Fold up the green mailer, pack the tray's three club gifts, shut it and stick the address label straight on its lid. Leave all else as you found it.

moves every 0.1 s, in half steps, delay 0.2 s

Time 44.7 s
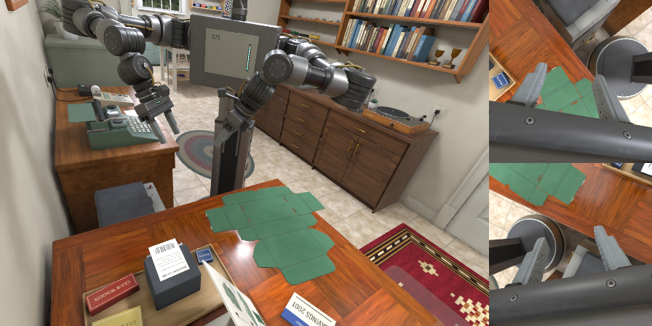C530 R454593434546588490463509407060e375518480 L494593438454588511534506594060e586536435

B496500502
B500500504
B501500508
B501500510
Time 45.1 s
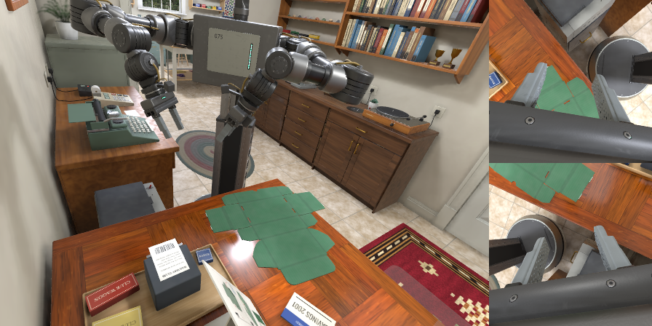C530 R456592441546588489464508407060e377518485 L495592445454588510534507594060e588536440

B500500513
B499500515
B500500517
B500500516
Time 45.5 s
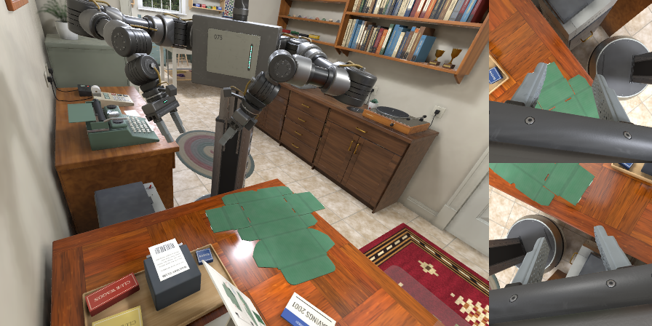C530 R459593438546588491466509406060e379518481 L498593443454588509531506595060e590536442

B500500516
B500500516
B500500515
B500500512
